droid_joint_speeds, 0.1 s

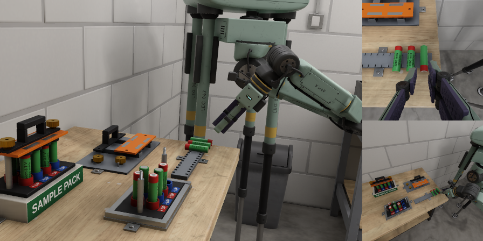R joints -61 72 68 142 65 86 30, 463 -154 875, -22 -56 -80, -92 39 -1, 20. Torso joints 581. Base. Camera 1518 -431 1165, -96 15 -25, 14 99 6

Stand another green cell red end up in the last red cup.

[0.02, -0.02, 0.07, 0.03, 0.08, -0.04, -0.02, 0.83, 0.000, 0.000, 0.000, 0.00]
